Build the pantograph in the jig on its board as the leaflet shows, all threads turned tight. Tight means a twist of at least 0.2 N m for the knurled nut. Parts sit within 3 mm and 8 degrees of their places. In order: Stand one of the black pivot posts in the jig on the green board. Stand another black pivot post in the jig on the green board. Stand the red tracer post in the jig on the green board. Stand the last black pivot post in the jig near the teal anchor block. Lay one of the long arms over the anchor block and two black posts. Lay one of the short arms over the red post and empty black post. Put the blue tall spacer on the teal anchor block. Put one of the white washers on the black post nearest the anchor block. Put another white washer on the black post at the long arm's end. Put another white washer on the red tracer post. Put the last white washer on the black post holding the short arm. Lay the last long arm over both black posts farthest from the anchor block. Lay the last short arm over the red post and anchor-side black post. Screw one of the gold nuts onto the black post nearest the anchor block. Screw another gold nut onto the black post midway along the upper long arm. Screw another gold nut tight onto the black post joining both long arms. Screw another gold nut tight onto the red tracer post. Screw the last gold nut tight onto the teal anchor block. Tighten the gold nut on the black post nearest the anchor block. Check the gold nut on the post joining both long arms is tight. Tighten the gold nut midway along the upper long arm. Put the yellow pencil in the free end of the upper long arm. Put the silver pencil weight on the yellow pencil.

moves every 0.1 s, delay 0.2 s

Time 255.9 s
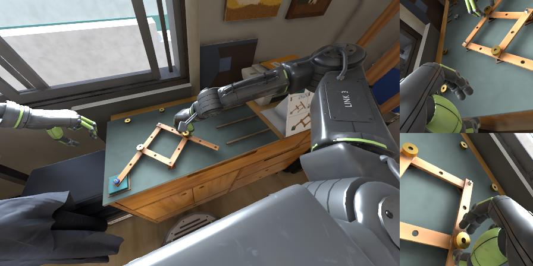C551 R486610339501600499417501556033t515523624i524571626m506570625r490540565l478539559e578537327 L403592317501600500424500435036t514478624i523427626m506428625r490460566l479461560e370549230 E479551

R500498500500471500500
R500498500500471501500e501514502
R501499499500471501500
R502500499500469500500
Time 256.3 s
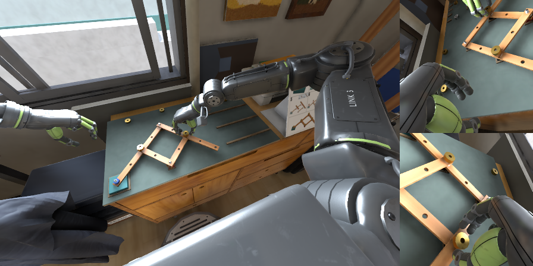C551 R486610339500600499401500514033t515523624i524571626m506570625r490540566l478539559e580536326 L403592317501600500424500435036t514478624i523427626m506428625r490460566l479461560e370549230 E479551

R501499499501463500500
R500500498500458500500
R500500499500453500500
R501499499500449500500
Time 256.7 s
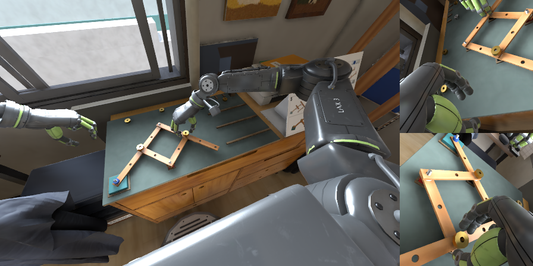C551 R486610339500600500407500464033t515523624i524571626m506570625r490540566l478539559e578545328 L403592317501600500424500435036t514478624i523427626m506428625r490460566l479461560e370549230 E479551

R501499499500448500500e456506509
R501499499501448500500
R501499499501448500500e451500504
R502500499501451499500
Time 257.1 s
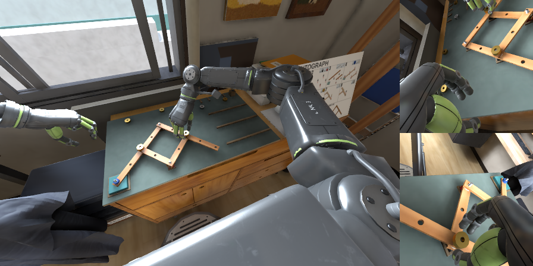C551 R486610339500600499457499410033t515523624i524571626m506570625r490540566l478539559e563551332 L403592317501600500424500435036t514478624i523427626m506428625r490460566l479461560e370549230 E479551

R502499500501470499500
R502499500501489499500
hold
R502499500500500500500
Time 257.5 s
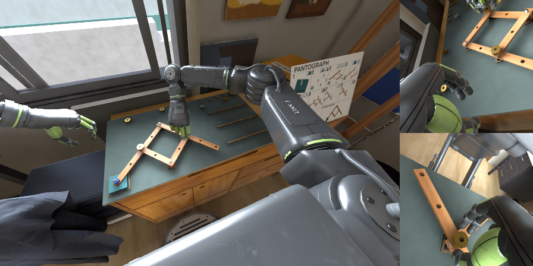C551 R487609339500600499511499401033t515523624i524571626m506570625r490540566l478539559e547551334 L403591317501600500424500435036t514478624i523427626m506428625r490460566l479461560e370549230 E479551

hold
R501500499t500504500i500494500m500495500
hold
R502501499501501500500t500504500i500494500m500495500
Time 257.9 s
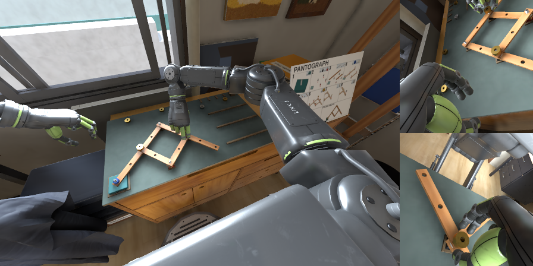C551 R487609339500600499512499401032t515523624i524571626m506570625r490540566l478539559e546551333 L403591317501600500424500435036t514478624i523427626m506428625r490460566l479461560e370549230 E479551

Rt500503500i500494500m500495500
R502499499500501500500t500503500i500494500m500495500
R501499499500502500500t500499500i500498500m500498500
Rt501507498i499497498m500498498r500500499
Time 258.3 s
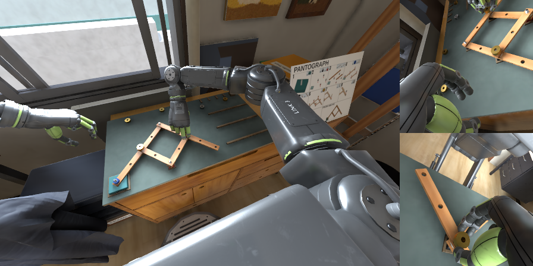C551 R487610339500600500511500401022t515527624i524563626m506564626r490540566l478539559e546551333 L403591317501600500424500435036t514478624i523427626m506428625r490460566l479461560e370549230 E479551

R502499499500501500500t501515496i499494497m500495497r500500497l501500498
R502499499500502500500t502521494i498491497m500492496
R501499499500507500500t502519494r500500497l501501497
R501499499500514501500i498490497m500491496r500500497e510499501
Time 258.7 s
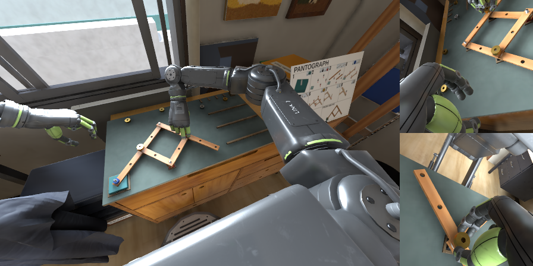C551 R487610339500600500509500400019t515529624i524562625m506563625r490540564l479539558e547551333 L403591317501600500424500435036t514478624i523427626m506428625r490460566l479461560e370549230 E479551

R501499500500523501500l501500498
R501499500500529500500r500500497l500500498
R501499499500532500500l500500498e528498499
R501499499500532501500
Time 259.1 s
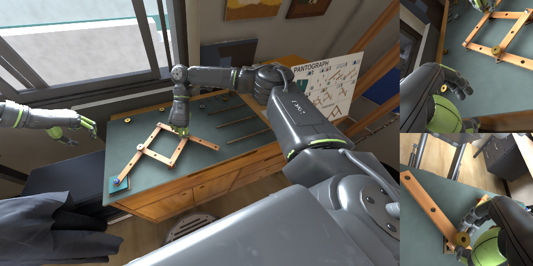C551 R487610339500600500482500402018t515530624i524562625m506563625r490540561l479540555e552551334 L403592317501600500424500435036t514478624i523427626m506428625r490460566l479461560e370549230 E479551

R501499499500532501500m499491497r500501497l500501498
R501499500500533500500
R501499500500532500500e526494494
R501499500500532501500r500501499l500501498
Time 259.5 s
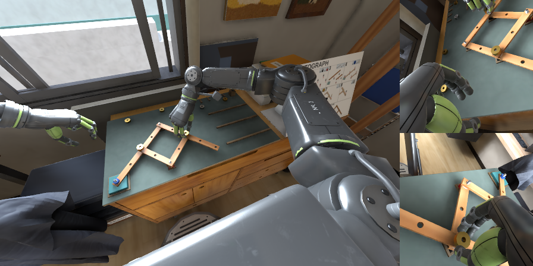C551 R486610339500600500438500421018t515529624i524562625m506563625r490541558l479540553e565551332 L403592317501600500424500435036t514478624i523427626m506428625r490460566l479461560e370549230 E479551

R501499499500533501500
R501499499500532500500e519487493
R501499500500532500500r499501499
R500499500500533500500
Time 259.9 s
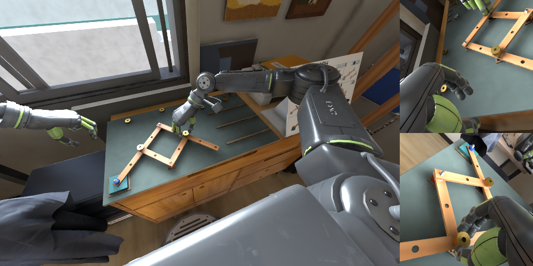C551 R486611339500600500408500460018t514530624i524562625m505563625r490542557l478542551e576549329 L403592317501600500424500435036t514478624i523427626m506428625r490460566l479461560e370549230 E479551

R501499499500532500500
R501499499500532501500
R501499499499531500500e501490498
R501499499499530500500
